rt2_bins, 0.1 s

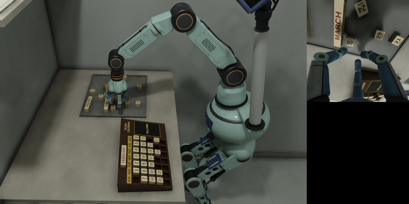R 517 8 68, 1 0 -100, -95 32 -1, 30, tips 0 -38 147, 14 8 147, -13 8 147. Base. Camera 443 1186 960, -7 -80 -60, -100 7 2

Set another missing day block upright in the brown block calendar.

0 130 123 127 129 130 134 202 128 128 128 128 128 128 128 128 128 128 128 128
